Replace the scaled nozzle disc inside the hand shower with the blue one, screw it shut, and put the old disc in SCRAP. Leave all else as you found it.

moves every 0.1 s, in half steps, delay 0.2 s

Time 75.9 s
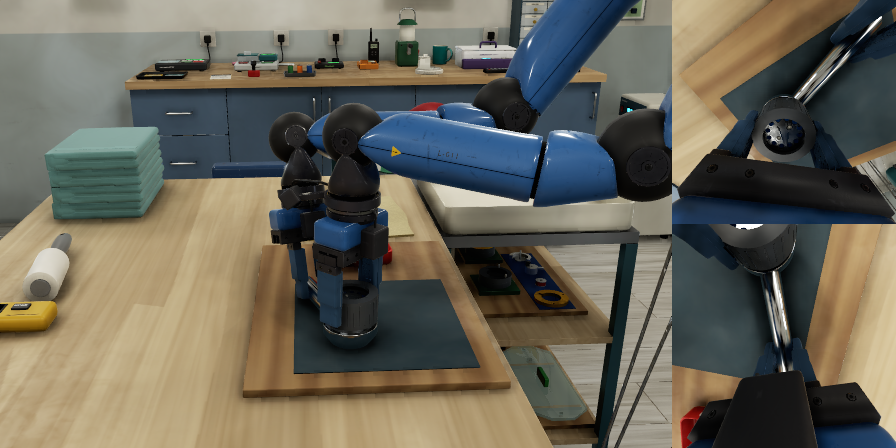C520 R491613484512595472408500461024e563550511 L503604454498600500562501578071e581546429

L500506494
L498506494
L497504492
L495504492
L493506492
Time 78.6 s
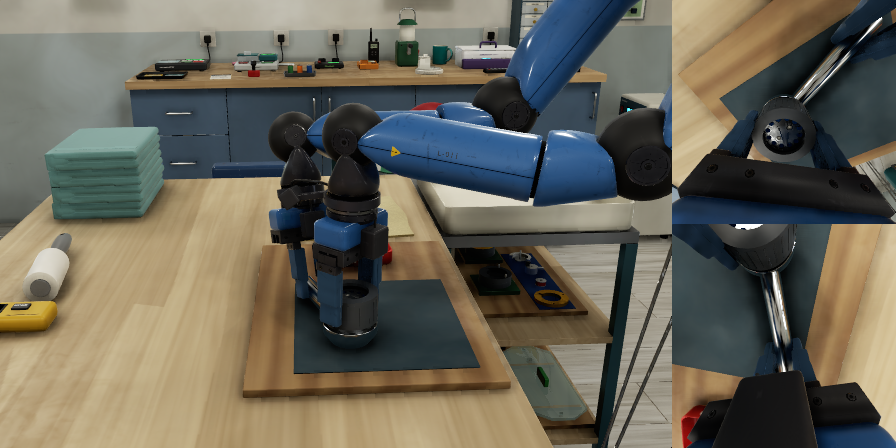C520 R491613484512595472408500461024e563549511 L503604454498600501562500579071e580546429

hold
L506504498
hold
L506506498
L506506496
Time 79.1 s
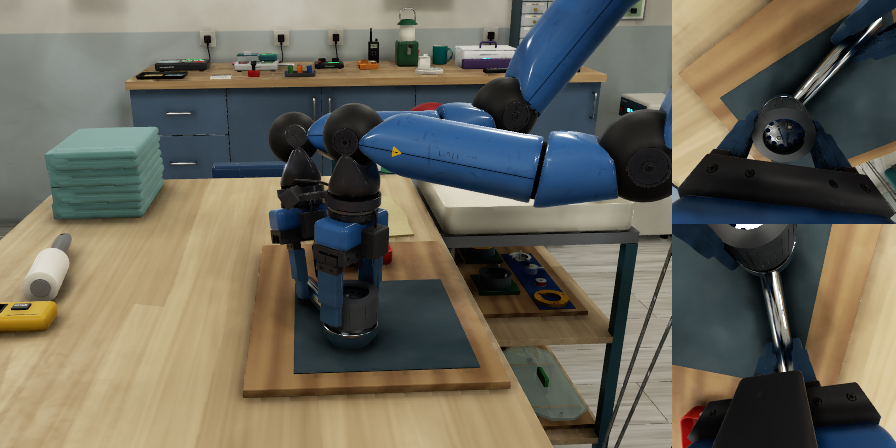C520 R491613484512595472408500461024e563550511 L504604454498600501561501579071e581547429

L506506494
L506506494
L505506492
R500500500500500500500 L500500500500500500500
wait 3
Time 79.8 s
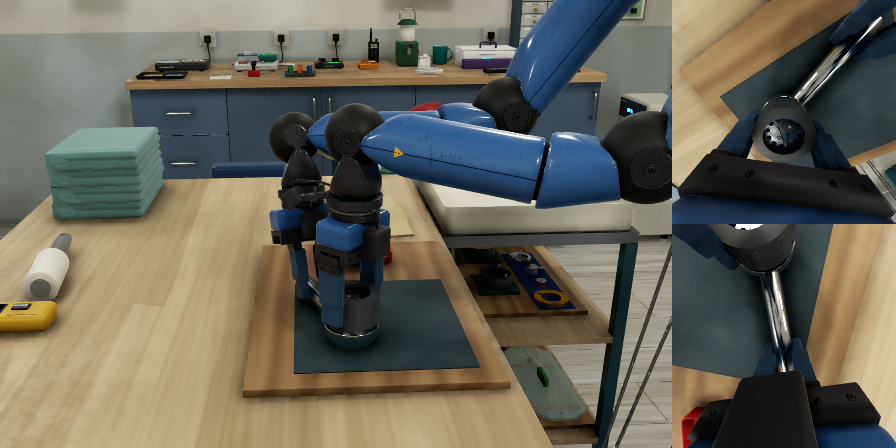C520 R491613483512595472408500461024e563550510 L504604454498600501562501579071e581547429

hold
L500500500500528498500
L502500500498560496500
L502500500498582496500
L502500500498596498500
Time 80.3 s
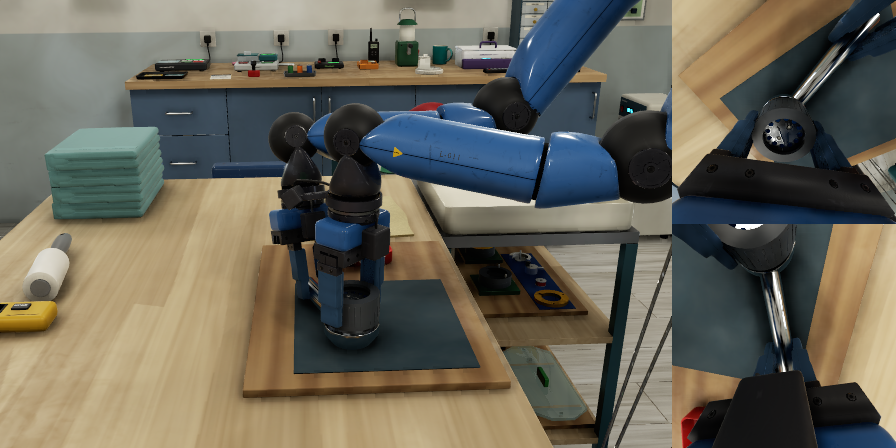C520 R491613483512595472408500461024e563549510 L504605454499600501573500569071e581546429

R500498500 L502500500500604498500
L502500500500604498500
L502500500500604500500
L500500500500604500500
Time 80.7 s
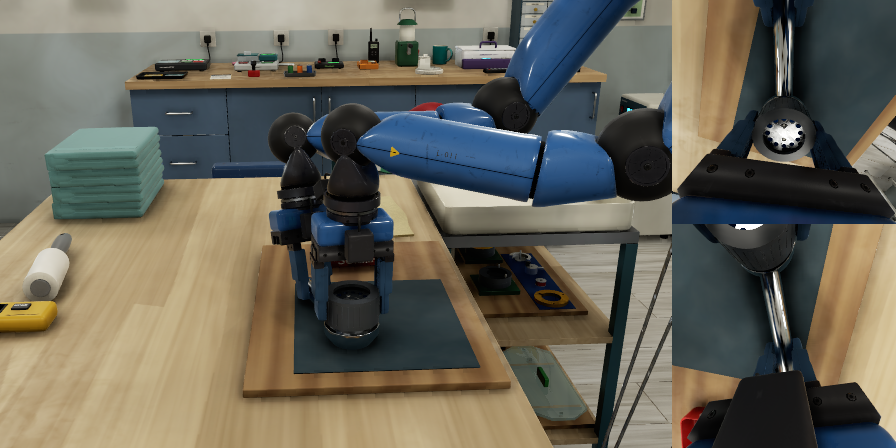C520 R491613483512595472408500461024e563549510 L504605454500600500599500512071e580546429

L500500500498604498500
L500500500498604498500
L502500500498604500500
L502500500500606500500
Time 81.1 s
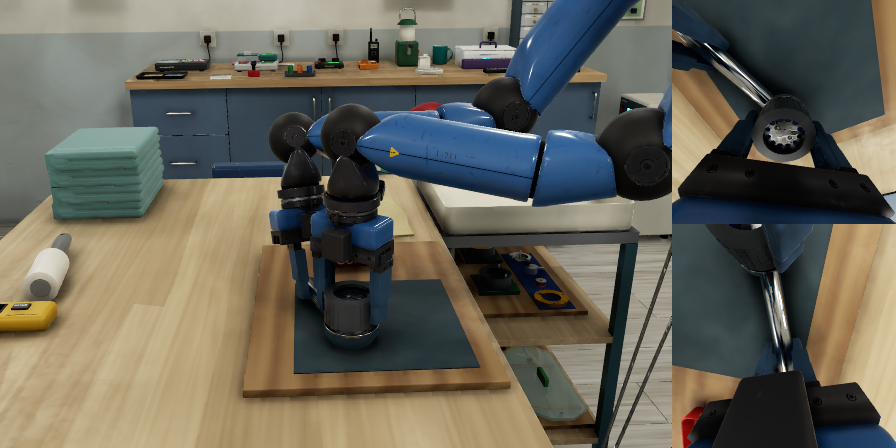C520 R491613483512595472408500461024e563549511 L504605454500600500571500430071e580546429

L502500500498604498500
L502500500498604498500
L502500500498604500500
L500500498500604500500
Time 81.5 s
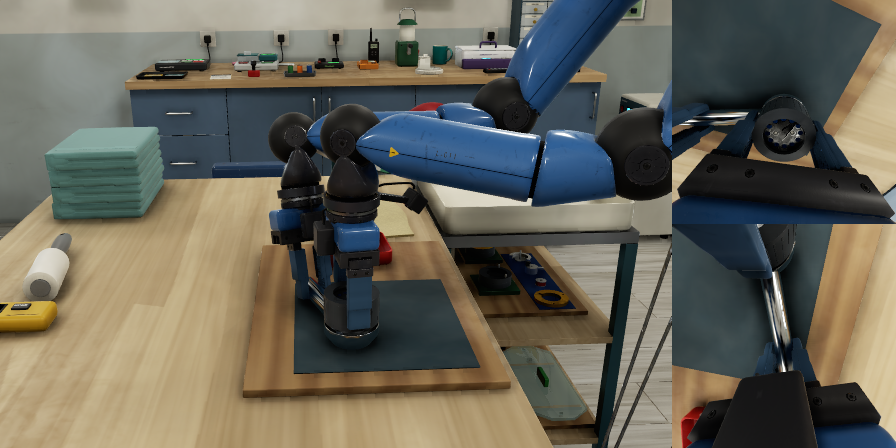C520 R491613483512595472408500461024e563550511 L504605454500600500500500400071e580546429

L500500498498604500500
L500500500498604500500
L502500500498604500500
L502500500498604500500
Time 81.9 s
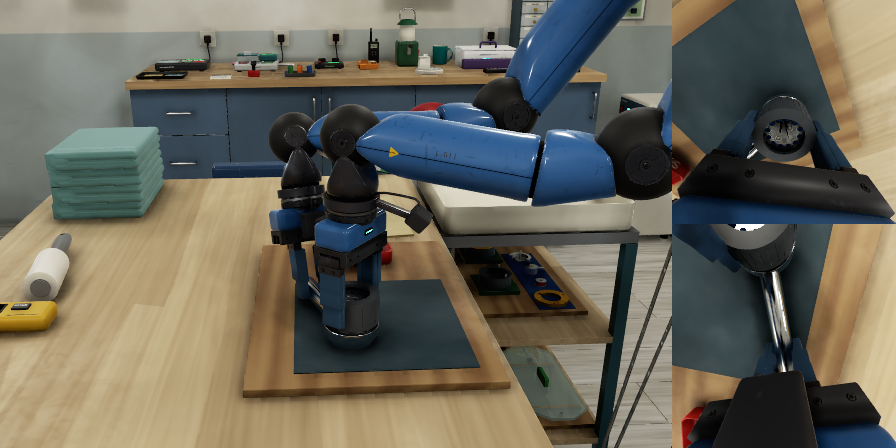C520 R491613483512595472408500461024e563550511 L504605454500600500428500430071e580546429

L502500500498604500500
L500500500500604500500
L500500500500604500500
L500500500500604500500
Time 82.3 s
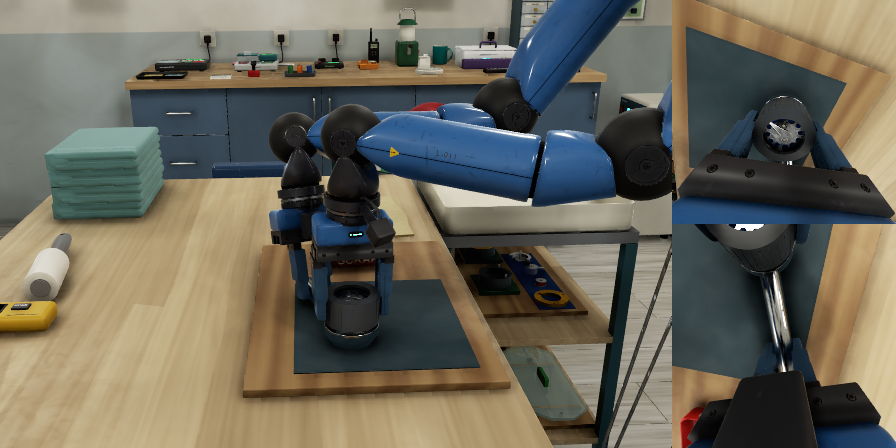C520 R491613483512595472408500461024e563550510 L504605454500600500400500503071e580546429

L500500500500604500500
L500500500500604500500
L500500500500604500500
L502500500500602500500
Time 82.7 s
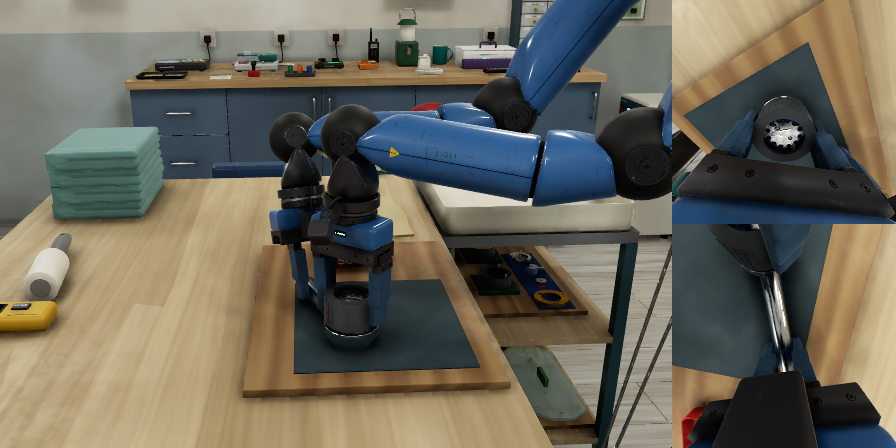C520 R491613483512595472408500461024e563550510 L504605454500600500425500566071e580546429

L502500500500590500500
L502500500500572500513
L500500500500540500500
L500498500
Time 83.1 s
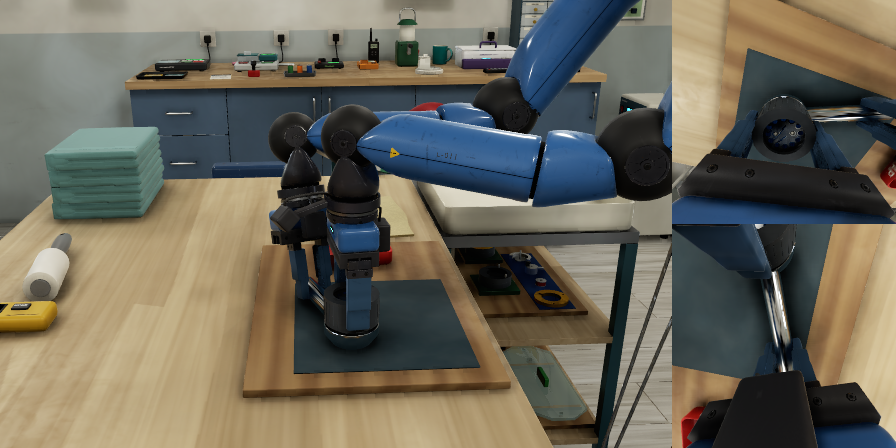C520 R491613483512595472408500461024e563550510 L504605454499600500490500600071e580546429

hold
hold
hold
L502500500500496500500
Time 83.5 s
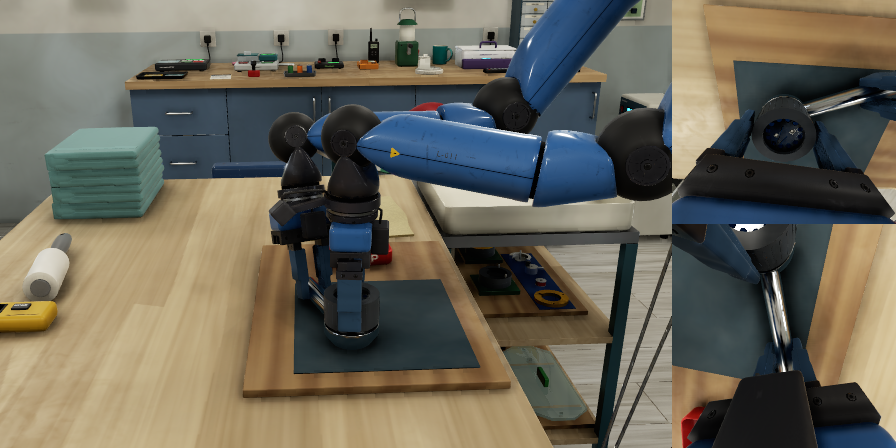C520 R491613483512595472408500461024e563550510 L504605454499600500508500600084e580546429

L502500500500472500500
L500498500500442500500
L500498500500416500500
L500500500500400500500
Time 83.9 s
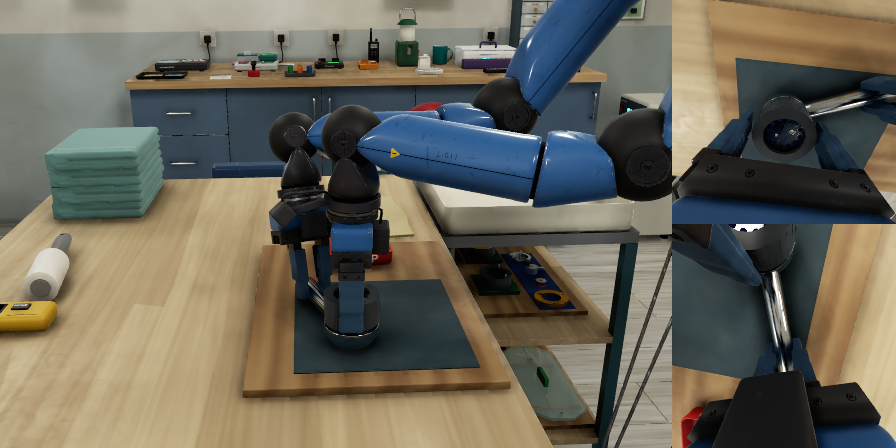C520 R491613483512595472408500461024e563550510 L504605454499600500493500600084e580546429

L502500500500396500500
L500498500500394500500
L500500500500394500500
L500500500500394500500
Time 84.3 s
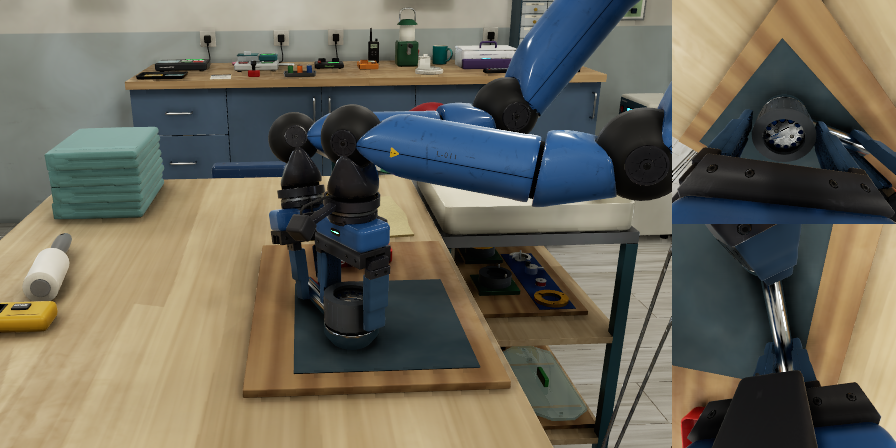C520 R491613483512595472408500461024e563550510 L504605453500600500427500568084e580546429

L502500500500392500500
L502498500500392500500
L502500500500394500500
L500500500500394500500
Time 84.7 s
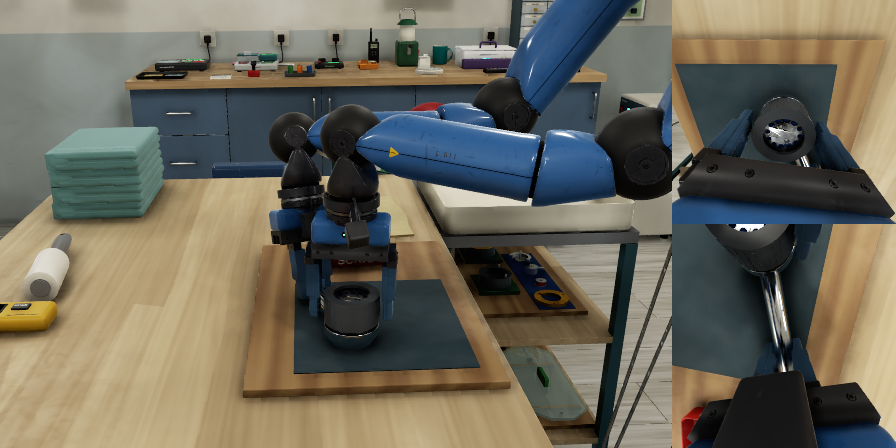C520 R491613483512595472408500461024e563550510 L504605453500600500400500493084e580546429

L500500500500394500500
L500498500500394500500
L502498500500394500500
L502498500500394500500
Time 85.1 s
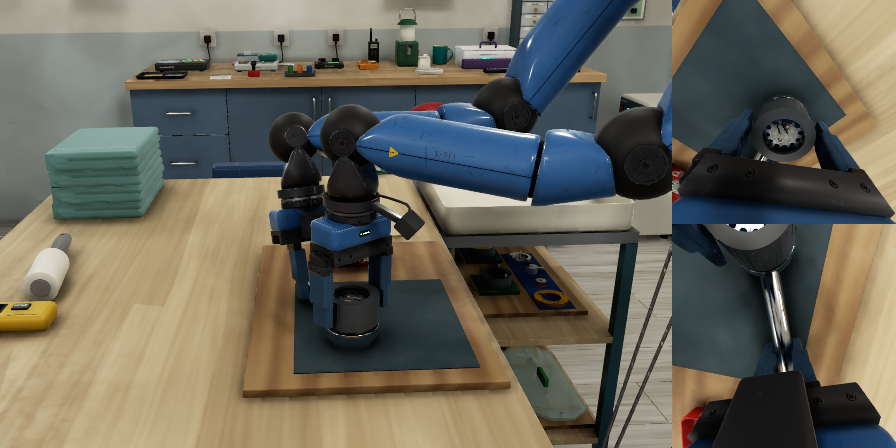C520 R491613483512595472408500461024e563550510 L504605453500600500437500422084e580546429

L500500500500394500500
L500500500500394500500
L500500500500394500500
L500500500500394500500
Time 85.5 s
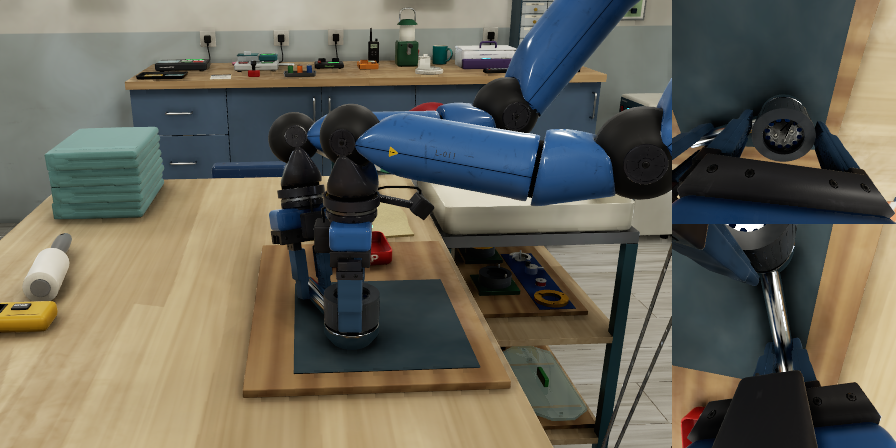C520 R491613483512595472408500461024e563550510 L504605453500600500503500400084e580546429

L500498500500394502500
L502498500500394502500
L502500502500394500500
L500500502500392500500
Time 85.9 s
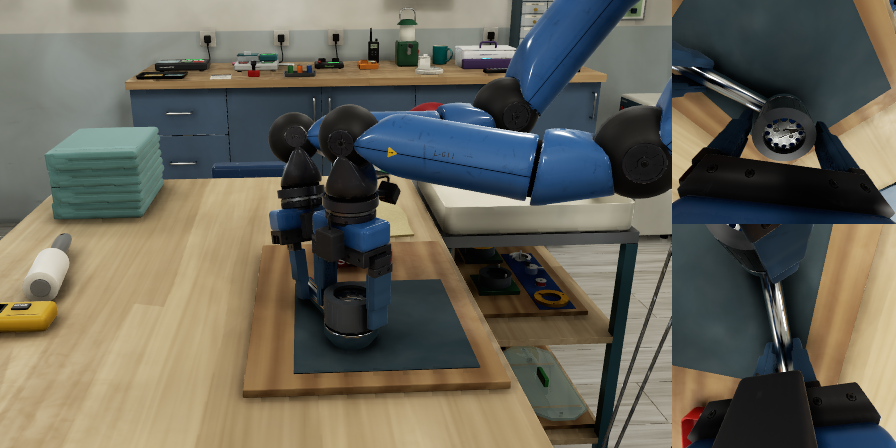C520 R491613483512595472408500461024e563550510 L504605453500600500581500441084e580546429

L500498500500394500500
L502500500500394500500
L500500500500394500500
L500500500500396502500
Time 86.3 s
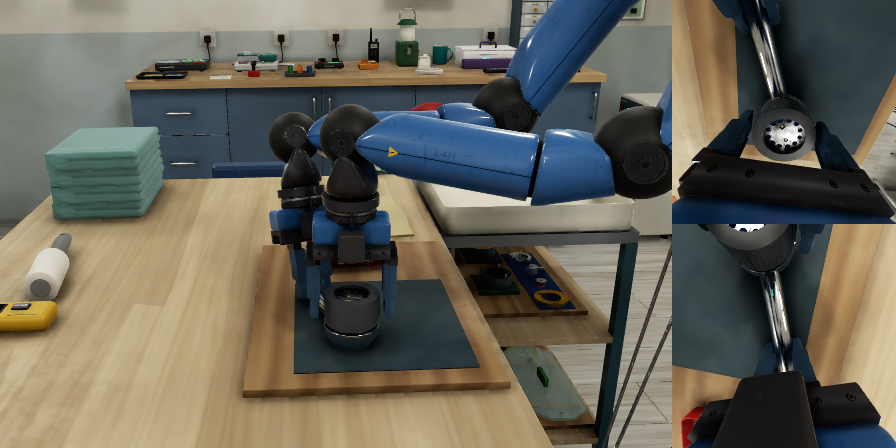C520 R491613483512595472408500461024e563550510 L504605454500600500598500519084e580546429

L500498500500410502500
L502500500500428500500
L500498500500458500500
hold
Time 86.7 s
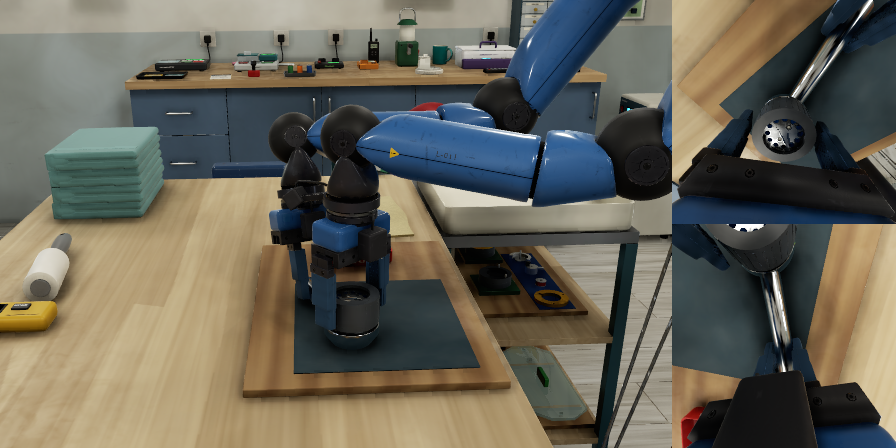C520 R491613483512595472408500461024e563550510 L504605454500600500561500579084e580546429

hold
L502500500500502500475
hold
L500500500500500500500
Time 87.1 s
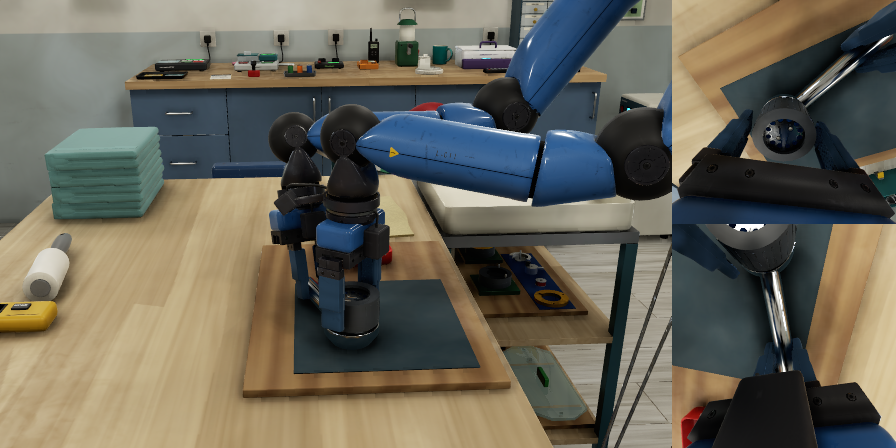C520 R491613483512595472408500461024e563550510 L504605454500600500551500586084e580546429

hold
L500498500
hold
hold
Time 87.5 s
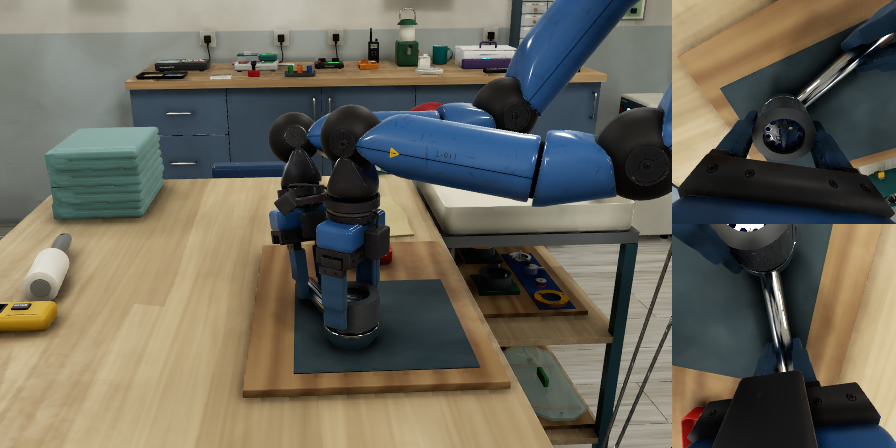C520 R491613483512595472408500461024e563550510 L504605454500600500551500586072e580546429

hold
L500498500500528500500
L500498500500562500500
L500498500500586500500
L502498500500598500500
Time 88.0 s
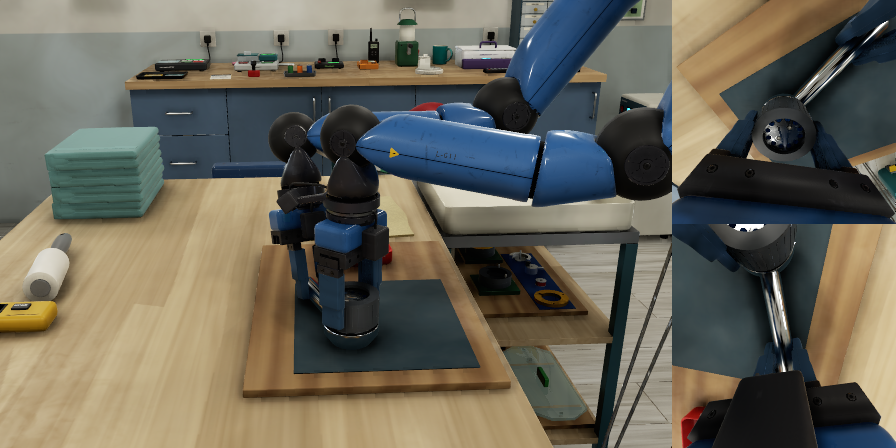C520 R491613483512595472408500461024e563550510 L504605453500600500569500572072e580546429

L502498500500604500500
L502498502500606500500
L500498502500606500500
L500498500500608498500
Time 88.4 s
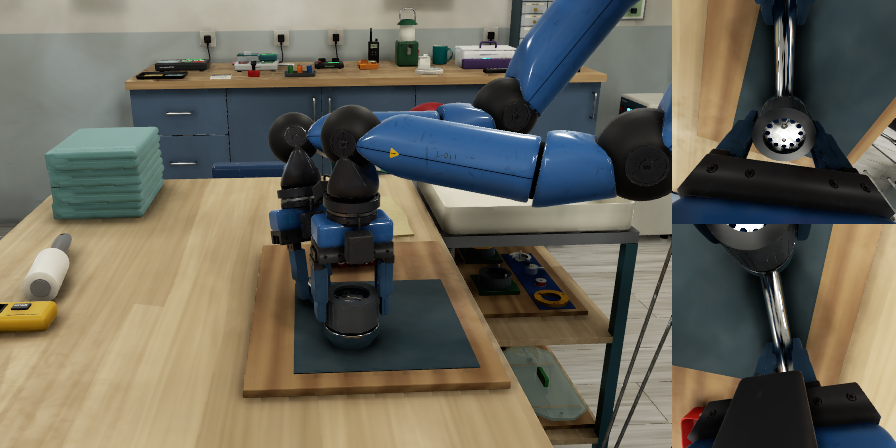C520 R491613483512595472408500460024e563550510 L504605453500600500600500503072e580546429

L500498500500606498500
L502500500500606498500
L502500500500608500500
L502498500500606500500
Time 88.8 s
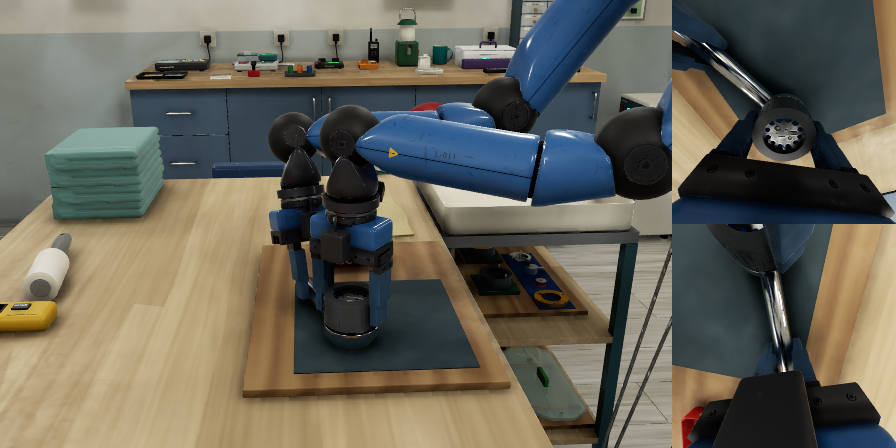C520 R491613483512595472408500461024e563549510 L504605454500600500577500437072e580546429

L502498500500606498500
L502498500500606498500
L502498500500608498500
L502498500498606500500
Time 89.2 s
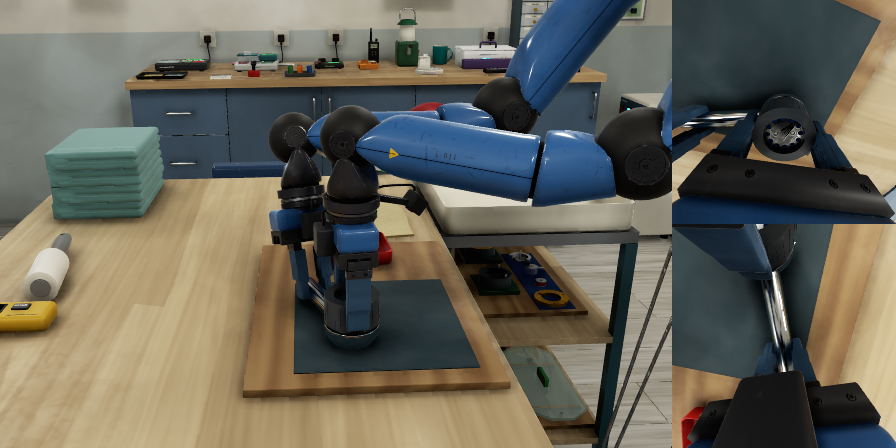C520 R491613483512595472408500461024e563550510 L504605454500600500497500400072e580546429

L502498500498606500500
L502498500500606500500
L502498498500606500500
L502498498500606500500
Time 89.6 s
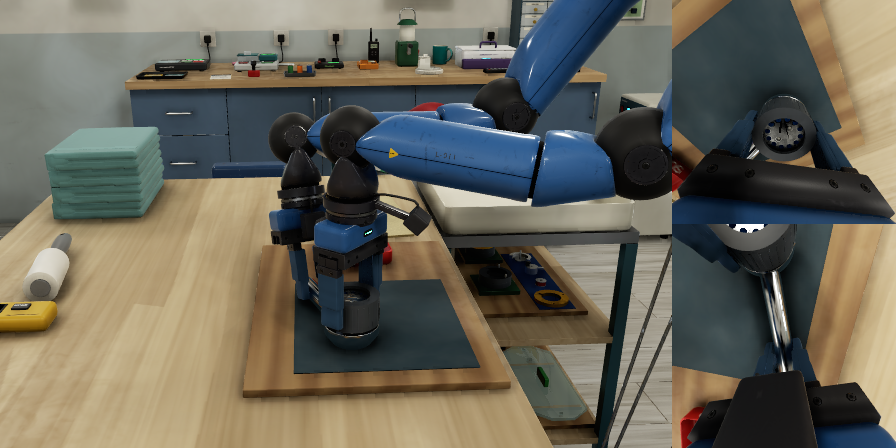C520 R491613483512595472408500460024e563550510 L504605454500600500425500434072e580546429

L500498498498606500500
L500498500498606500500
L502498500500608500500
L502498500500608500500
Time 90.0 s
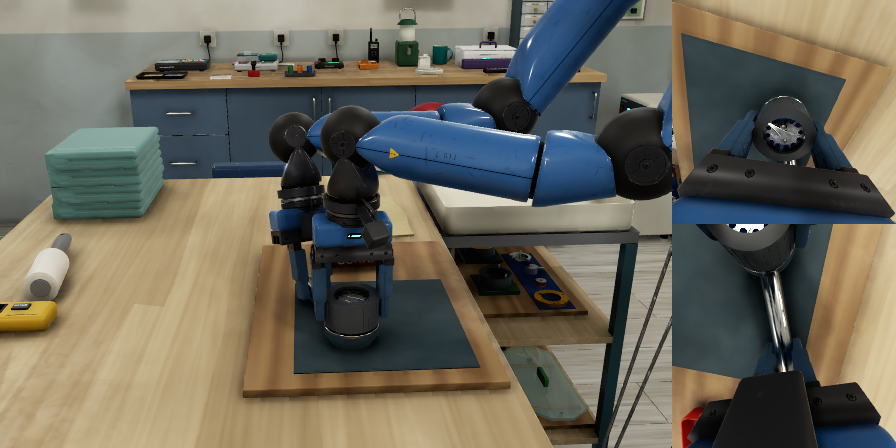C520 R491613483512595472408500461024e563550510 L504605454500600500400500509072e580546429

L502498498500606500500
L500498498500606500500
L500498500500606500500
L500498500500604500500
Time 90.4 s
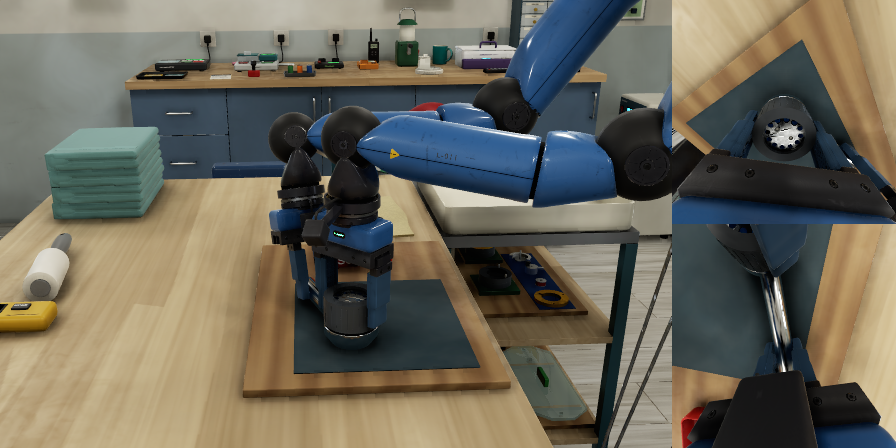C520 R491613483512595472408500461024e563550510 L504605454500600500439500579072e580546429

L500498500500590500500
L502498500500572500512
L502498500500542500500
hold
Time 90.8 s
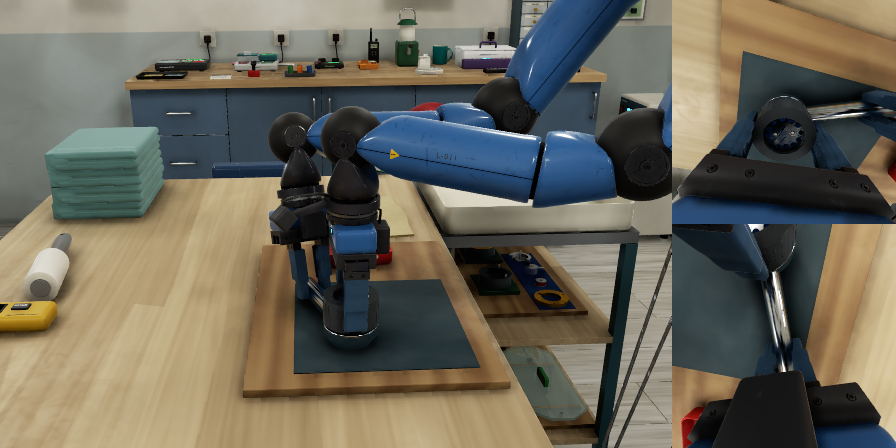C520 R491613483512595472408500461024e563550510 L504605454499600500502500600072e580546429

hold
hold
L500500500
L500500500500496500500
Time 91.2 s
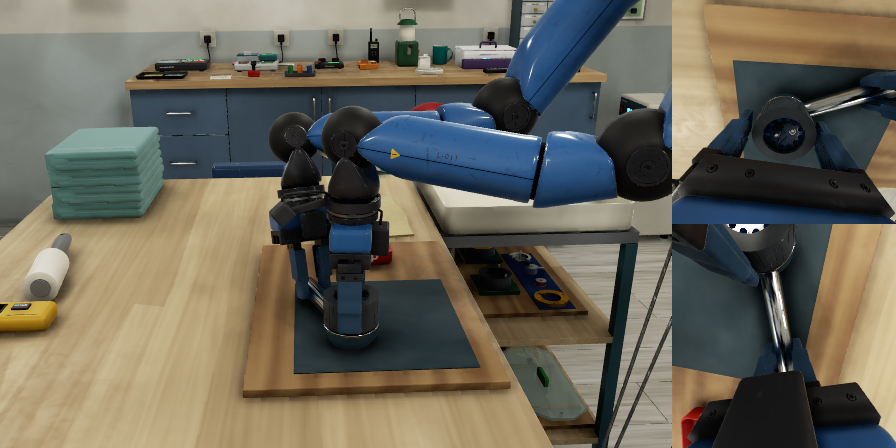C520 R491613483512595472408500461024e563550510 L504605454499600500508500600084e580546429

L500500500500472500500
L502500500500442500500
L502498500500416500500
L502498500500400500500
L500500500500396500500
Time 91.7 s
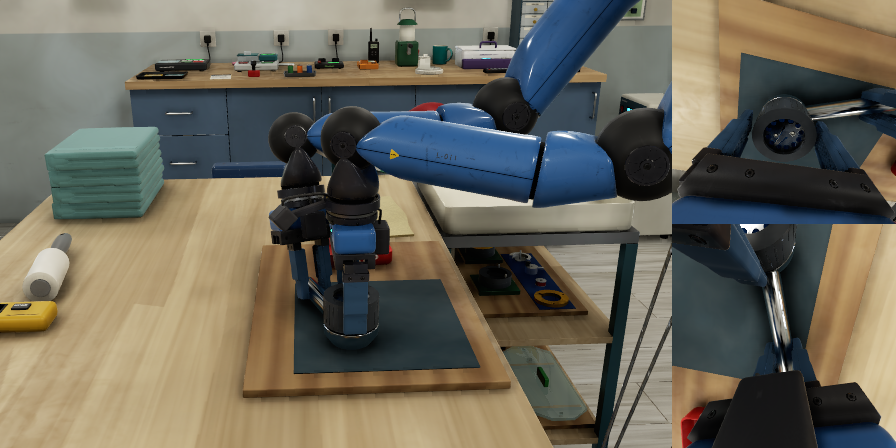C520 R491613483512595472408500461024e563550510 L504605453499600500477500597084e580546429

L500500500500394500500
L500498500500394500500
L500498500500394500500
L502500500500394500500
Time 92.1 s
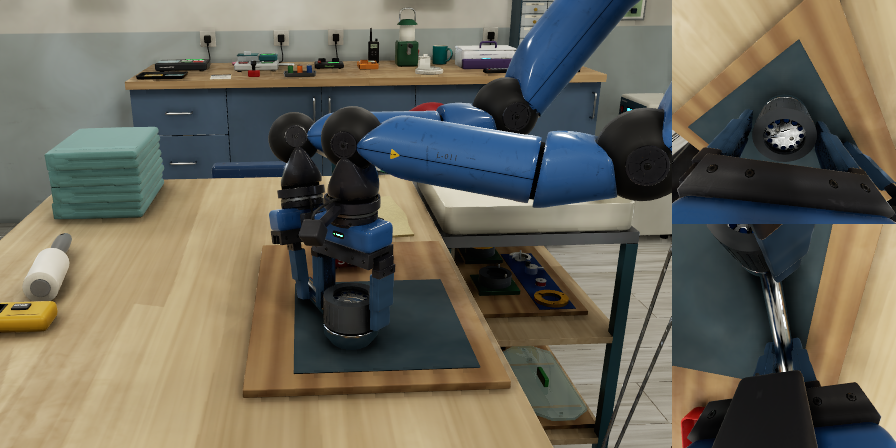C520 R491613483512595472408500461024e563550510 L504605453499600500420500560084e580546429

L502500500500392500500
L502500500500394500500
L500498500500394500500
L500498500500394500500
